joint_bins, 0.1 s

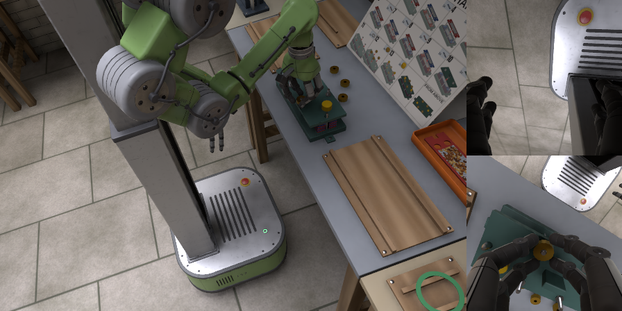R joints -24 -59 81 86 127 139 29, 315 -96 890, 0 0 -100, -52 86 0, 12, tips 18 -14 147, 18 14 146, -18 14 147, -18 -14 146. L joints -17 -30 -4 81 17 -73 129, 66 215 526, -24 12 -96, -2 -99 -12, 126, tips 18 74 147, 18 -74 147, -18 -74 147, -18 74 147. Torso joints 722. Base. Camera 21 -769 1601, 7 62 -78, 94 -30 -15

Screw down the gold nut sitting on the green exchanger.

129 129 127 129 127 129 81 26 128 128 128 128 128 128 128 128 128 128 128 128 128 128 128 128 128 128 128 255 128 128 128 128 128 128 128 128 128 128 128 128 128 128 128 128
